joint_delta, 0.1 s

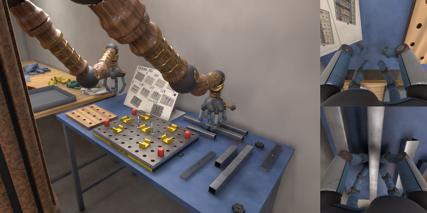R joints 2 46 -22 39 16 -83 -124, 834 -166 875, 0 0 -100, -72 70 0, 38, tips 0 -29 178, 28 5 177, 4 28 177, -27 -4 177. L joints 0 32 37 80 -19 -105 6, 681 512 961, 0 0 -100, -71 -71 0, 42, tips 0 31 179, 31 0 179, 0 -30 179, -31 0 179. Torso joints 558. Base. Camera -163 -663 1454, 69 61 -39, 67 -74 1

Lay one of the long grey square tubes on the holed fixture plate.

R504496499519499487503485t500512494i483492492m493484493r515506493 L500499500501500500500501t500500500i500500500m500500500r500500500 B500500500
